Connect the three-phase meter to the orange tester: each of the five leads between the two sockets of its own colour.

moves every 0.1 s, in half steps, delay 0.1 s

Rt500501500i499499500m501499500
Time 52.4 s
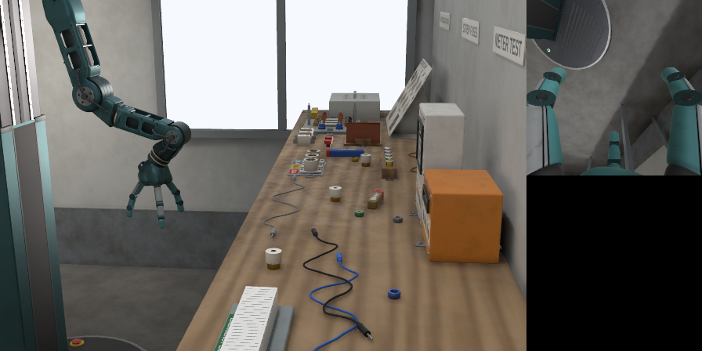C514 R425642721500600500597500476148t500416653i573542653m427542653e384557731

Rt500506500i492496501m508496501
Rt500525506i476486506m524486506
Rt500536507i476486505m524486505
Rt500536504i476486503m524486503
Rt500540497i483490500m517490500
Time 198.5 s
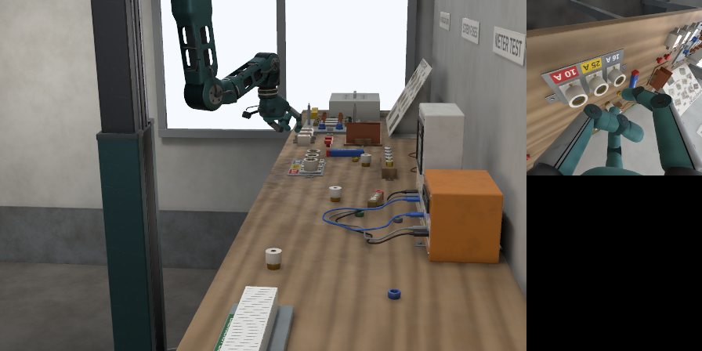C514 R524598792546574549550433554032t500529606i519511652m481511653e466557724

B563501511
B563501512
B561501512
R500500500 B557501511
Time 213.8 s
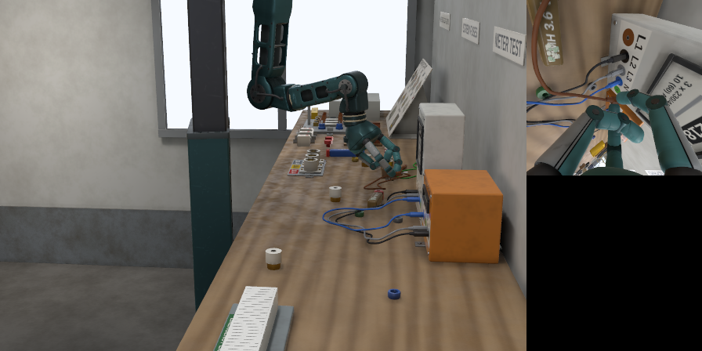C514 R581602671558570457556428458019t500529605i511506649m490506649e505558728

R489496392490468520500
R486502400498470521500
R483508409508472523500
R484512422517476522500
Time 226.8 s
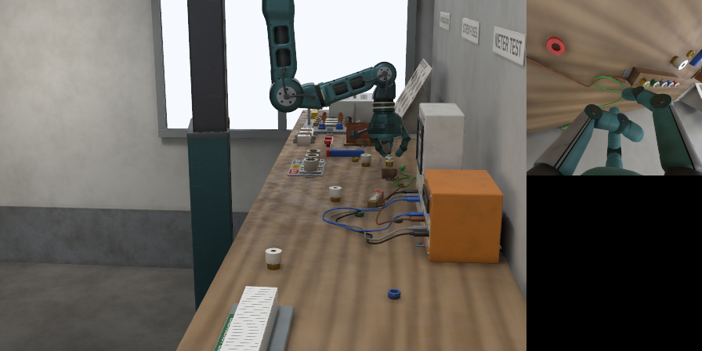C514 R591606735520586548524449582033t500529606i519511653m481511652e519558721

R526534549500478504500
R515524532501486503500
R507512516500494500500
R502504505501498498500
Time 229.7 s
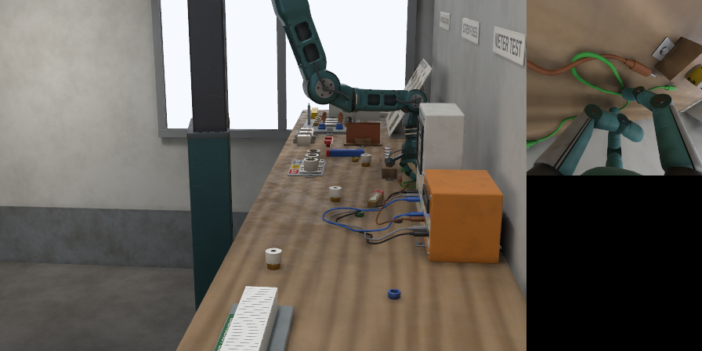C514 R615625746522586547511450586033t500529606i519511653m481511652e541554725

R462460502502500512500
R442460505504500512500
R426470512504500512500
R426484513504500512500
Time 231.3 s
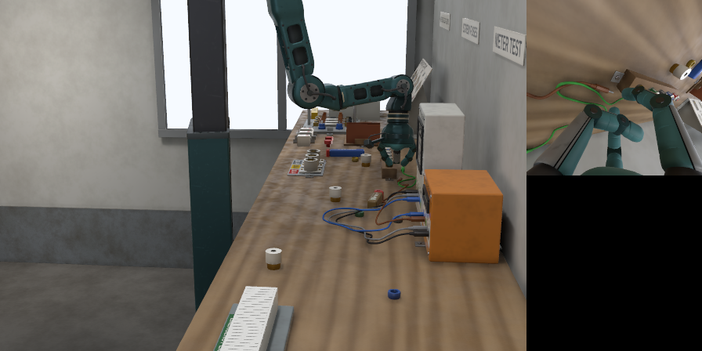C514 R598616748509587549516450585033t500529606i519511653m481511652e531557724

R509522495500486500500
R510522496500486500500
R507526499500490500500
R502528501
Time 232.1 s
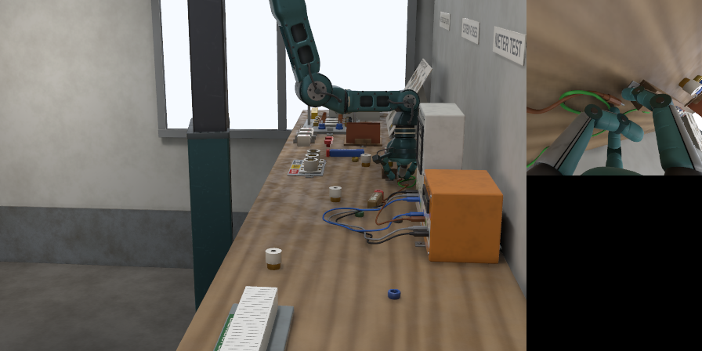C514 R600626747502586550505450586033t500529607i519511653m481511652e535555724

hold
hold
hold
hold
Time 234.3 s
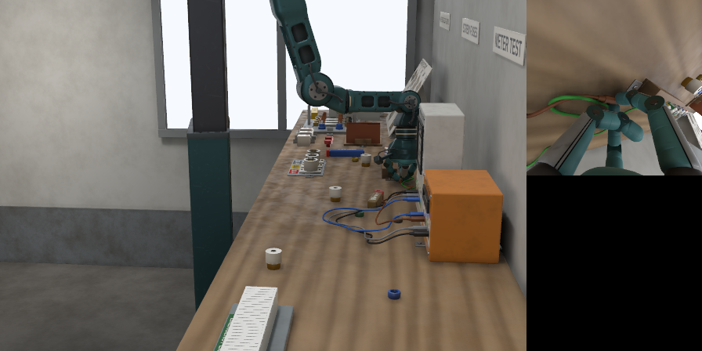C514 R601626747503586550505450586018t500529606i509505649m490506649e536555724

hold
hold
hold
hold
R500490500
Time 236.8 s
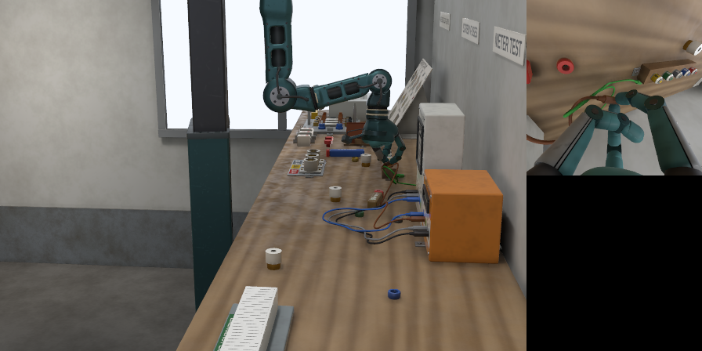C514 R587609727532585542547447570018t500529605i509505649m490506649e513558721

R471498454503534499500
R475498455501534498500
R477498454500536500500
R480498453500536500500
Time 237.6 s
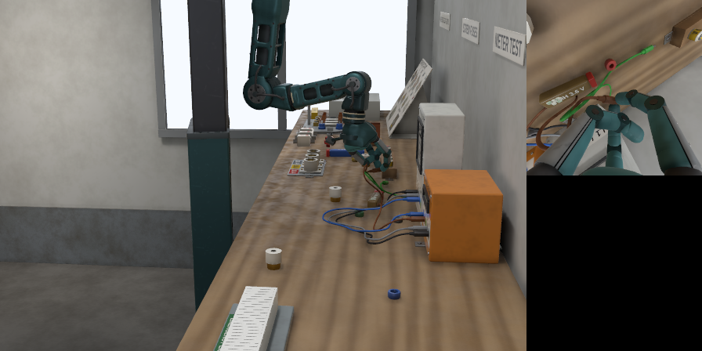C514 R578608706552583520575444535018t500529605i509505649m490506649e501557726

R498496452499536497500
R501494453498536495500
R506494453498534495500
R512492453499534497500
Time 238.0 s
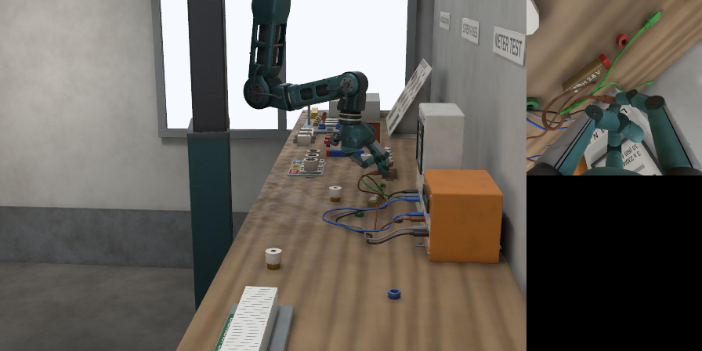C514 R578606695559581505580441515018t500529606i509505649m490506649e501557728

R516492455500534500500
R514492465502530501500
R513494473501522503500
R510496485501514503500
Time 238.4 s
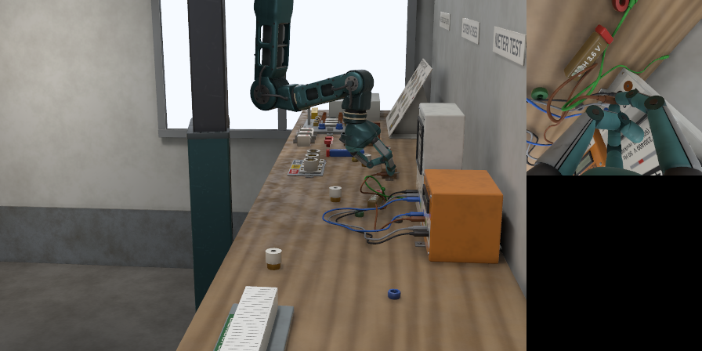C514 R581605686558581492581441495018t500529606i509505649m490506649e506558726

R506496491
R501498496500502500500
hold
hold
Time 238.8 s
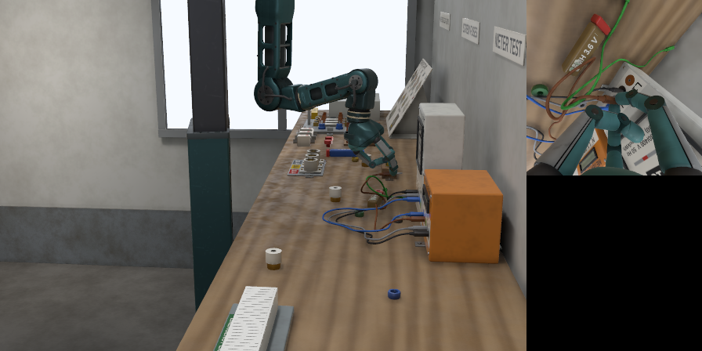C514 R582604684557581489581442491018t500529605i509505649m490506649e509558724

hold
hold
hold
R510520508502498505500
R521542517504496510500
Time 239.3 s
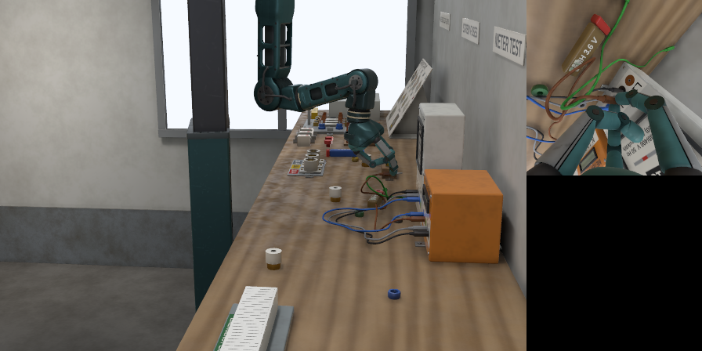C514 R582604684557581489581442491018t500529606i509505649m490506649e509558724

R527546517506496513500
R529540514506496513500
R525526508505496509500
R518512503504498506500
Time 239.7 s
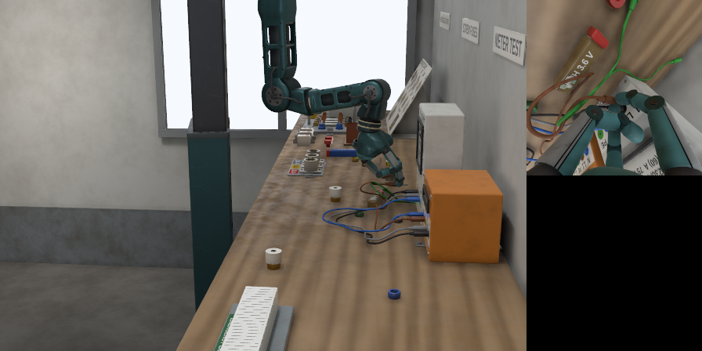C514 R587614688550586494586450492018t500529605i509505649m490506649e515558720

hold
R502500501
hold
hold
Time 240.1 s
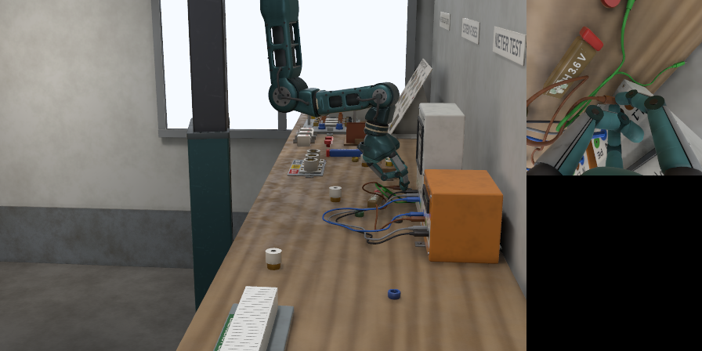C514 R589615688548588496587452491018t500529606i509505649m490506649e518558719

hold
R503500499
R507500499498502499500
R509500499
R509500499
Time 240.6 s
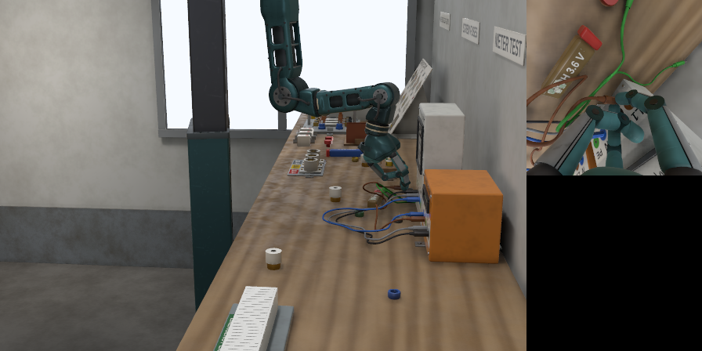C514 R590615688548588495587452491018t500529605i509505649m490506649e519558719

R507500499
R507500499
R509500499
R509500499
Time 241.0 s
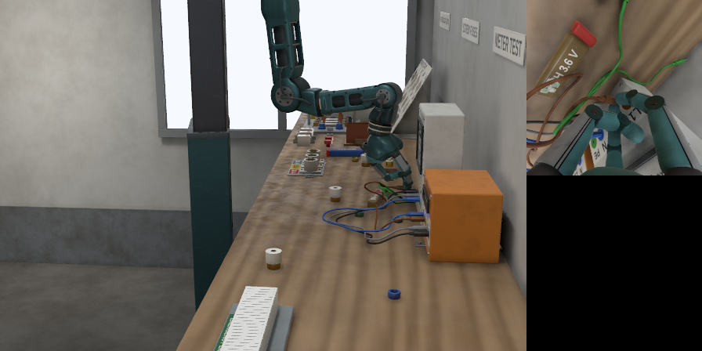C514 R592615688548588495587452491018t500529606i509505649m490506649e520558718

R509500499
R512500498
R512500498
R509502499
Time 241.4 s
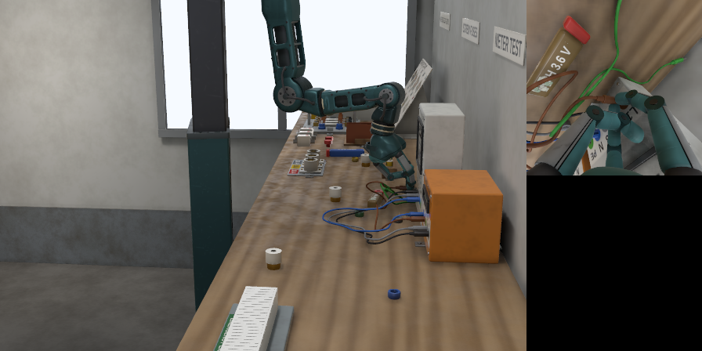C514 R594615688548587494587451491013t500529606i507504647m493504647e522558717

R507500499
Rt500500501
hold
hold
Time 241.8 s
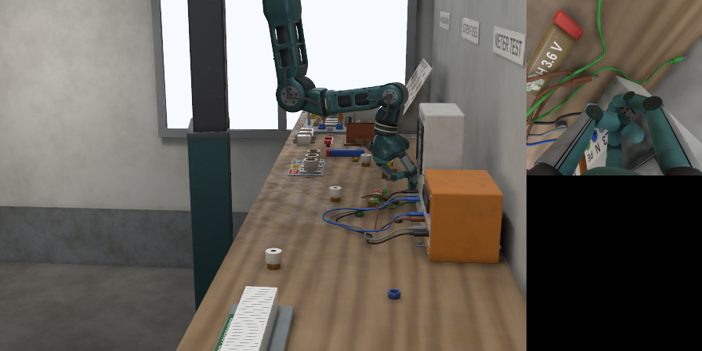C514 R596615687548588495587452491012t500529606i505503646m494503646e523558717

R488498502502498501500
R478496502501492503500
R467496502499484504500t500500499
R461498502500476504500
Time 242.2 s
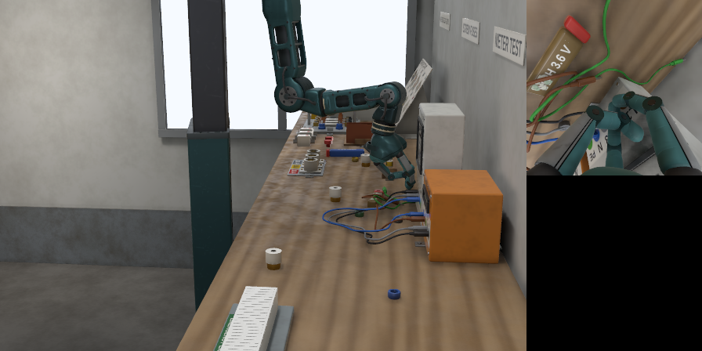C514 R593615688547588496588452493011t500529607i505503646m494503646e522558717

R458504503500472506500t500500499
R459508501499472508500
R472508500500478506500t500500501
R483506500500486504500
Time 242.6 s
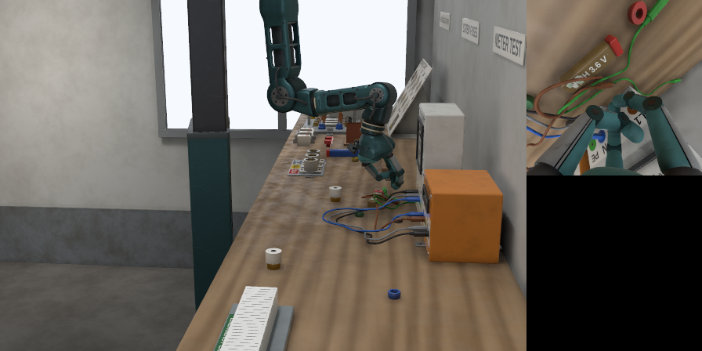C514 R584615688543590505589456511012t500529605i505503646m494503646e517558719

R491504501499494502500
hold
hold
hold
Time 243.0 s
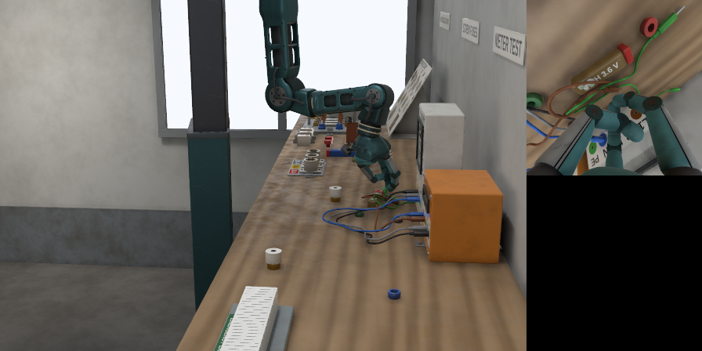C514 R582616688541591508589458517011t500529607i505503646m494503646e516558720

Rt500500499
hold
Ri505503505m495503505
Ri512507506m489506506
hold
Rt500500501
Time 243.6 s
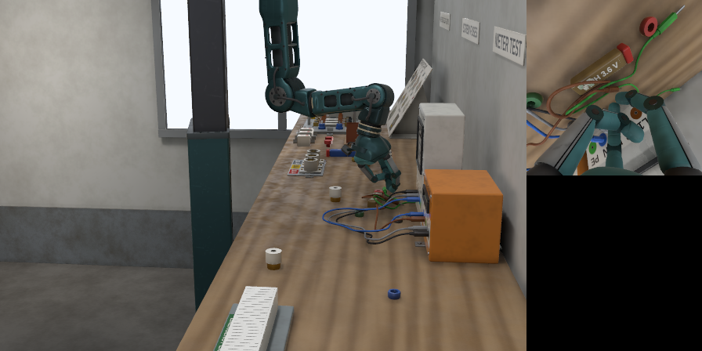C514 R582616688541591507589458517022t500529605i512507651m488507651e516558720

hold
hold
hold
hold
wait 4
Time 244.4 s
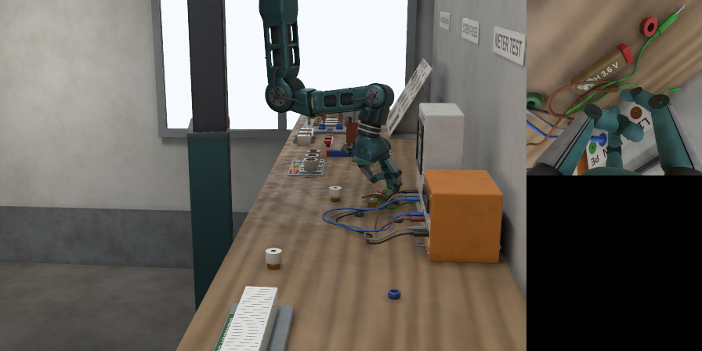C514 R582616688542591507589458517029t500530606i517510652m484509652e516558720

R503510499499498504500
R504520500500498506500
R504524500498498510500
R503524497497498512500
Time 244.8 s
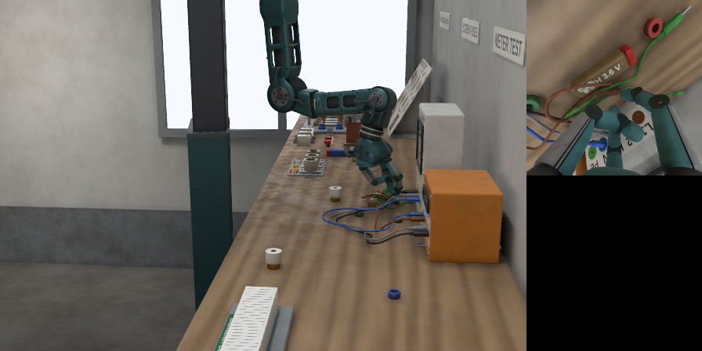C514 R582619688538592508590461518029t500530606i517510652m484509652e518558719

R503522499497498512500m498501501
R504524500499498513500m495503502
R504524500502500512500m493504504
R506522500503500508500m491505504
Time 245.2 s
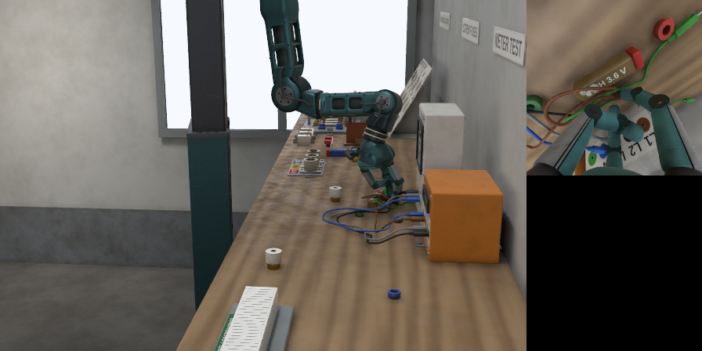C514 R582621688532595505593468520028t500529607i517510652m485509651e521558717

Rm490506505
R507516499504498506500m490506504
hold
Rm492504501
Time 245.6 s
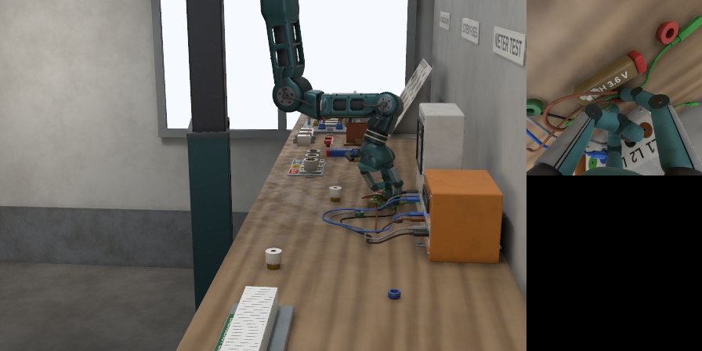C514 R581623688530595505593470520030t500530606i517510652m482510654e522558717

Rm494504499
Rm495503498
Rm495503498
hold
R510508497504500501500m492505503
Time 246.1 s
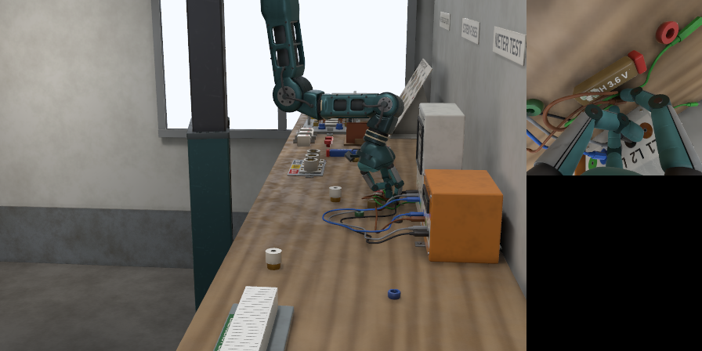C514 R581623688530595505593470520028t500529607i517510652m485509649e522558717

R508508497503508499500m492505505
R507510499504518495500m495503505
R505510498505520493500m497502504
R501508496504518495500m498501504
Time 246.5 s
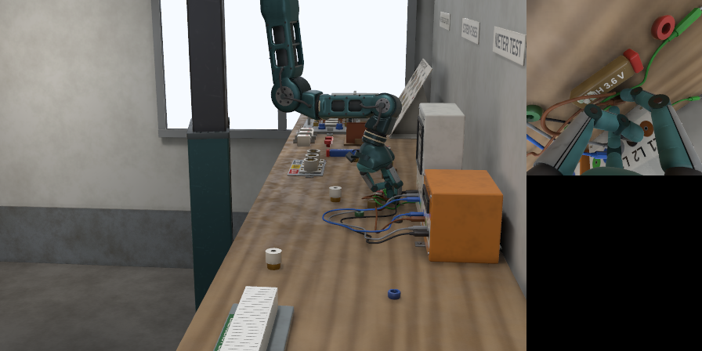C514 R582623689534594503593466512029t500530606i517510652m483510652e521558718

R500508496505512498500m499501501
Rm499500499
hold
Rm498501500
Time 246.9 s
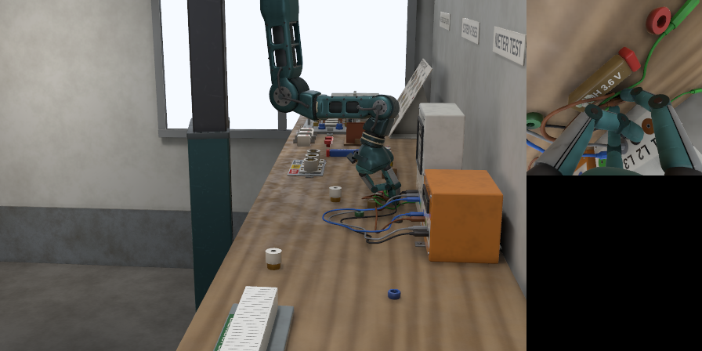C514 R582624689537593502593463505028t500530606i517510652m485509652e519558718

hold
hold
R499504497
hold
Ri491495500m509495499
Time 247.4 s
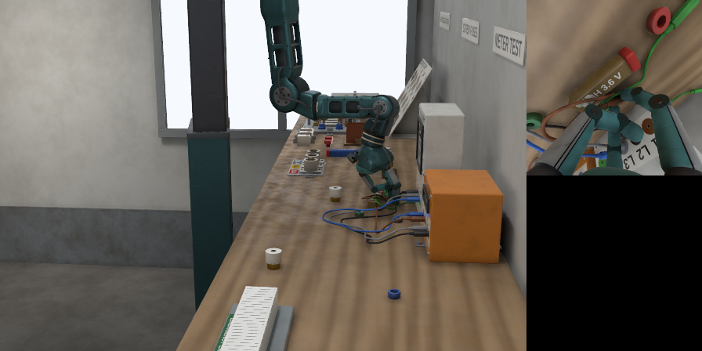C514 R582624689537593502593463505027t500529607i517510652m485508652e519558718

Ri480488488m520489487
Ri480488488m520489487
Ri480488487m519489486
Ri480489486m519489485
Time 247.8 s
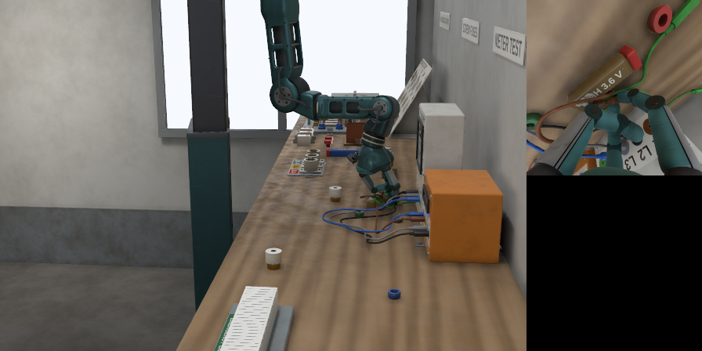C514 R582624688536593502593464505019t500530606i512507651m491505650e519558718

hold
Rm519489486
Rt500500499
hold
hold
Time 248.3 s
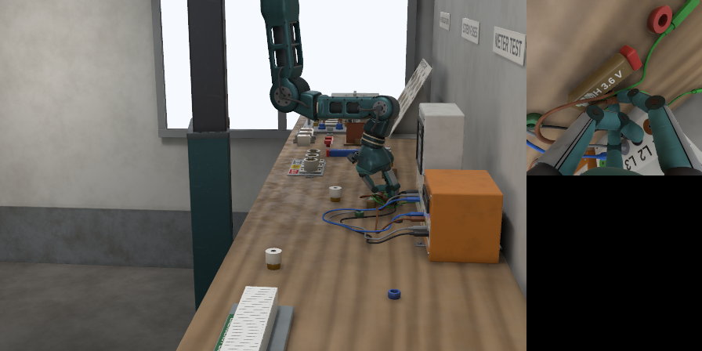C514 R582624688536593502593464505019t500529606i512507651m491505649e519558718

hold
R500494500
R500484500500502500500
R501476503500506496500
R502470505500510489500
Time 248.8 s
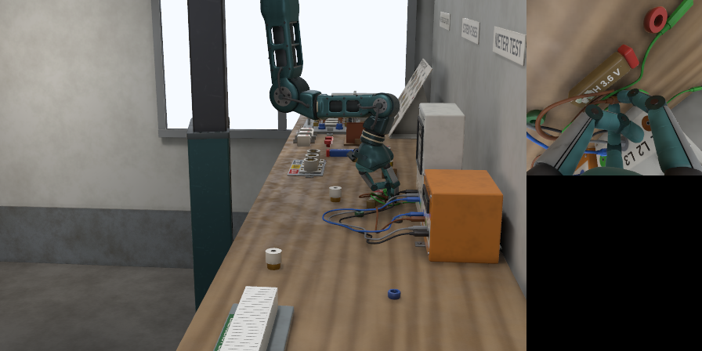C514 R582622688537593502593463503019t500529606i512507651m491505649e519558718

R502468505500516483500
R503470503500520478500
R503478503499518480500
R502488501498512484500
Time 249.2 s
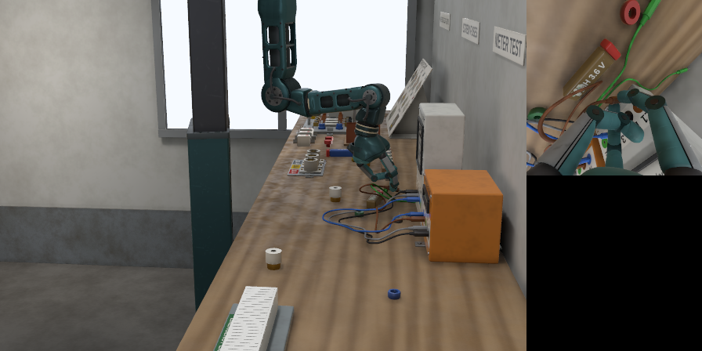C514 R583615689548587496587452492019t500529606i512507651m491505649e514558721

hold
R503498499
hold
hold
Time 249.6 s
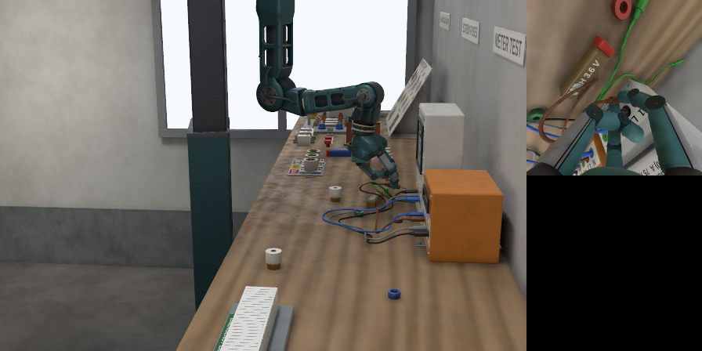C514 R584614689553585494584447490019t500529606i512507651m491505649e510558723

hold
hold
R512504498499504487500
R523508496497508475500
R517506496497506481500
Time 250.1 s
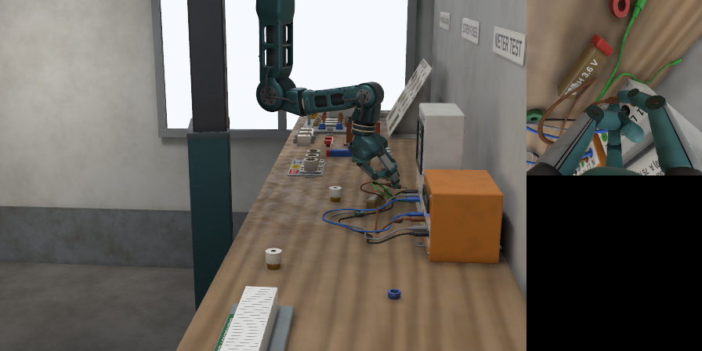C514 R585614689556583493582444489019t500529606i512507651m491505649e510558723

R509500499499502493500
R506500500
R507500499
R507500499
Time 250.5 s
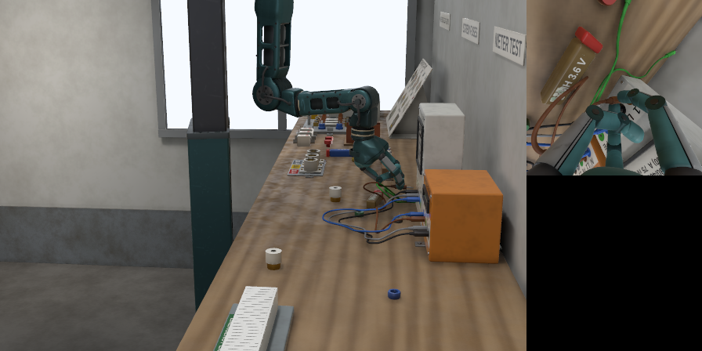C514 R588615688562578490577437488019t500529606i512507651m491505649e508558724

R509500499
R509500499
R507500499
hold
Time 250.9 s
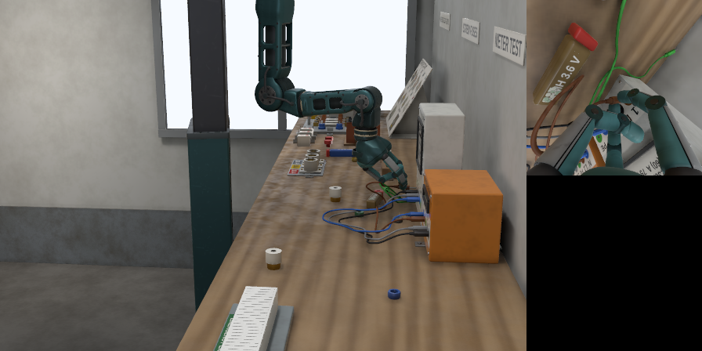C514 R590615688562578490577437488019t500529606i512507651m491505649e509558723

hold
hold
R506502500
R511502500
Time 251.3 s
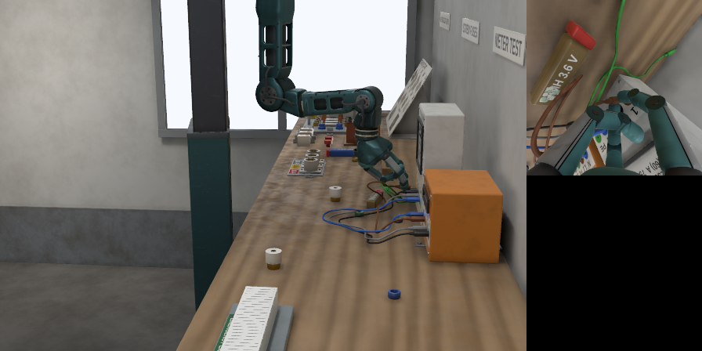C514 R590615688562578490577437488019t500529606i512507651m491505649e510558723

R512502498
R512500498
hold
hold
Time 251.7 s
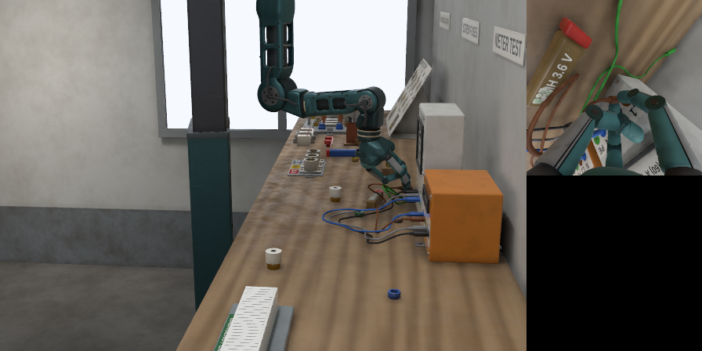C514 R592615688562578490577437487019t500529606i512507651m491505649e511558722

hold
Rt500500501
Rt500500499i502501499m495503503
Ri510506499m487507503
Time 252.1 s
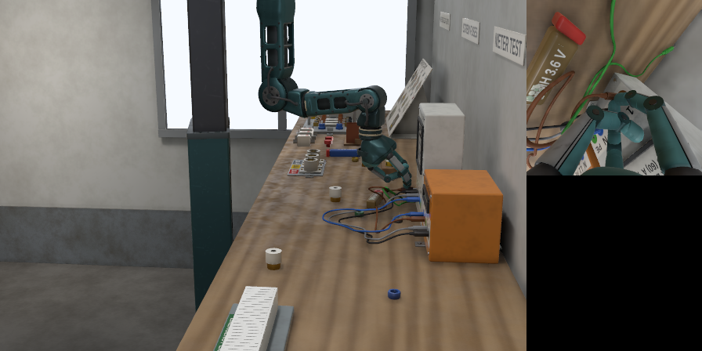C514 R593614687563577490576436488012t500529606i508505648m496502647e512558722

Ri511506500m488507502
Ri512507502m488507501
Rt500500501i504503504m492505503
Rt500500502i500500504m497502504
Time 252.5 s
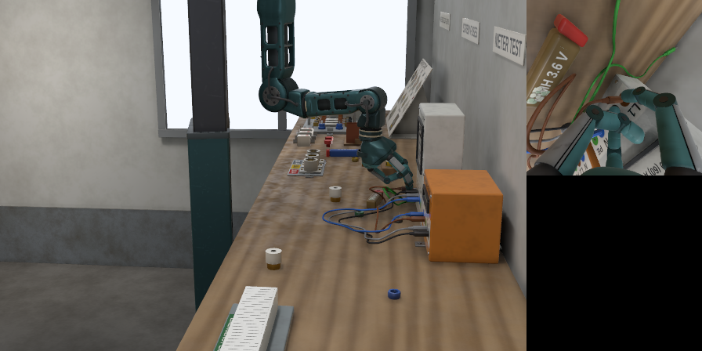C514 R592615688562578490577437488031t500529605i519511649m483510649e512558722

R500500500m501499503
Ri497498501
Rm503498500
hold
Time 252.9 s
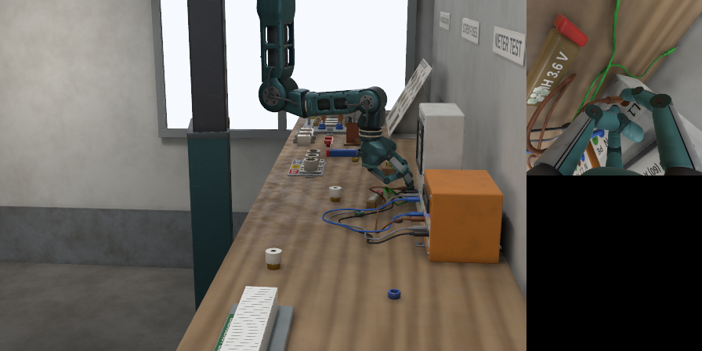C514 R592615688562578490577437488031t500529607i518510652m482510653e512558722

Rm501500500
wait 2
R493498501501498509500
R486498503502498516500
R483496504503498520500
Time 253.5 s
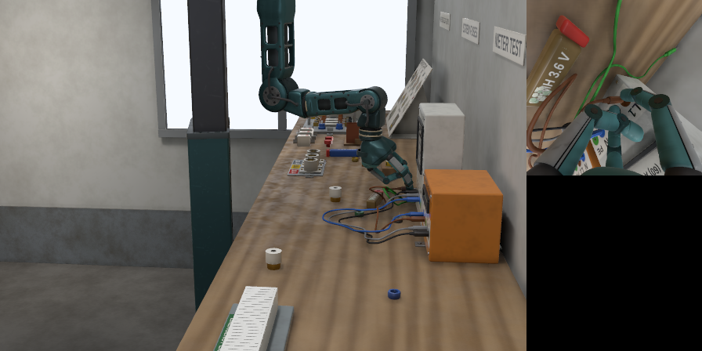C514 R592615688560579491578439488029t500529607i517510652m483510652e512558722

R483498504503498520500
R484502502502498512500
R482506501
R488504502
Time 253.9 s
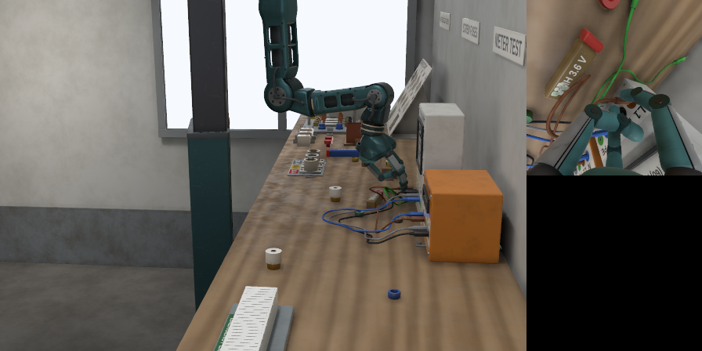C514 R588615689550586493586450488029t500529607i517510652m483510652e515558720

R496502500
hold
hold
Ri491495501m509495500
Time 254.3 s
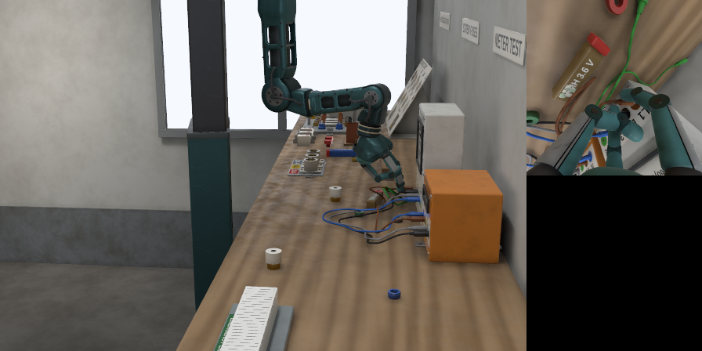C514 R586616689550586493586450488029t500529607i517510652m483510652e514558721

Ri480488488m520488488
Ri480488487m520488487
Ri481489486m519489486
Ri481489486m519489486
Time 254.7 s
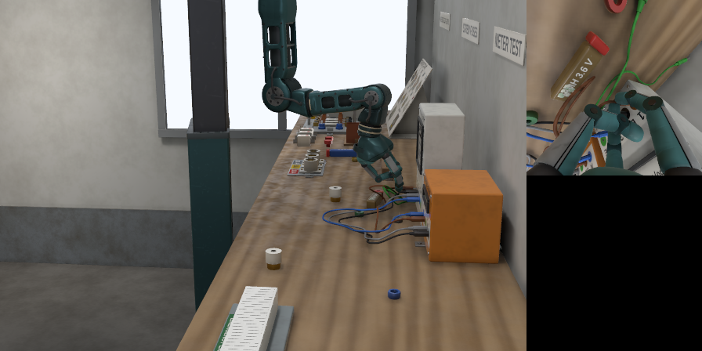C514 R587616689550586493585449488016t500529607i509505650m491505650e514558721

Ri481489486m519489486
hold
Rt500500499
hold
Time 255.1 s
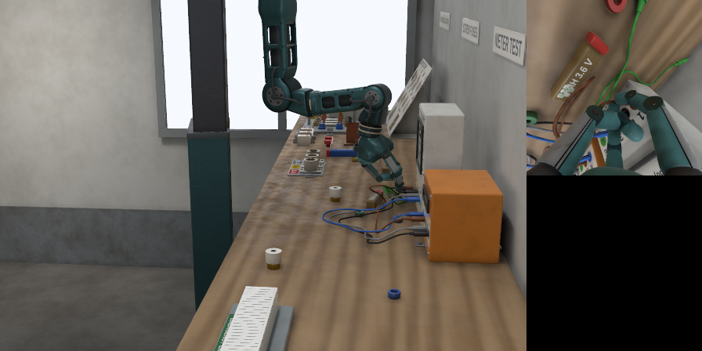C514 R587616689550586493585449488016t500529606i508505649m492505649e514558721

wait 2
R506500500
R520502499
R536500495500500500500
R546500493
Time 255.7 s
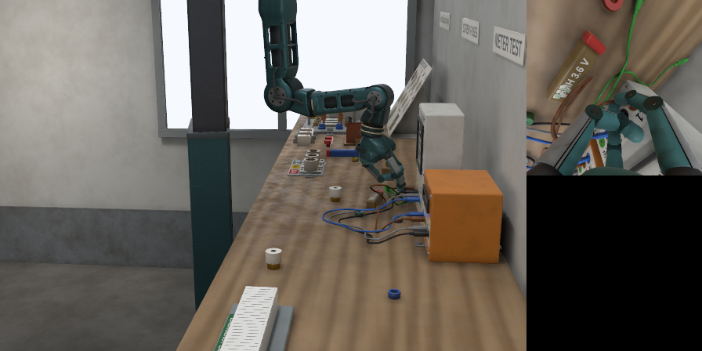C514 R588616689549587493586450488016t500529606i508505649m492505649e516558720

R546498493t500500501
R543498494t500500499
R543500494
R542500493
